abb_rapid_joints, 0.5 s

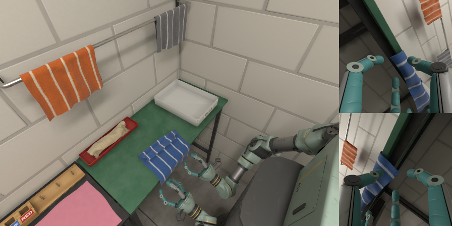R joints 33 18 -105 71 -34 -117 -11, 499 -106 750, 95 0 32, 32 0 -95, 58, tips 0 -37 146, 32 18 147, -32 19 147. L joints 40 17 -115 79 -20 -128 -8, 500 93 778, 95 0 31, -31 0 95, 58, tips 0 37 146, 33 -18 147, -32 -18 147. Torso joints 349. Base. Camera 255 346 1625, 45 -53 -72, -78 -62 -3
T_ROB_R: MoveAbsJ [32.9,18.1,-105.2,71.3,-34.3,-117.5,-11.1], vmax, fine, tool0;
T_ROB_R: g_MoveTo 57.8;
T_ROB_R: Set_thumb [0.0,-37.1,146.2];
T_ROB_R: Set_index [31.7,18.3,146.8];
T_ROB_R: Set_middle [-32.0,18.7,146.7];
T_ROB_L: MoveAbsJ [40.4,17.5,-114.9,79.2,-19.6,-128.5,-8.4], vmax, fine, tool0;
T_ROB_L: g_MoveTo 58.3;
T_ROB_L: Set_thumb [0.0,37.1,146.2];
T_ROB_L: Set_index [32.5,-18.2,146.8];
T_ROB_L: Set_middle [-32.1,-18.3,146.5];
Set_torso [349.1];
Set_base [0.0,0.0,0.0];

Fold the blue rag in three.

T_ROB_R: MoveAbsJ [31.8,12.1,-102.5,55.8,-38.6,-119.1,-2.4], vmax, fine, tool0;
T_ROB_R: g_MoveTo 55.8;
T_ROB_R: Set_thumb [0.0,-35.6,146.2];
T_ROB_R: Set_index [28.7,16.8,146.3];
T_ROB_R: Set_middle [-29.3,17.2,146.1];
T_ROB_L: MoveAbsJ [39.1,14.9,-113.4,68.8,-23.5,-128.9,-2.6], vmax, fine, tool0;
T_ROB_L: g_MoveTo 57.7;
T_ROB_L: Set_thumb [0.0,37.0,146.2];
T_ROB_L: Set_index [31.7,-18.3,146.0];
T_ROB_L: Set_middle [-32.0,-18.2,146.5];
Set_base [-0.1,0.0,0.0];
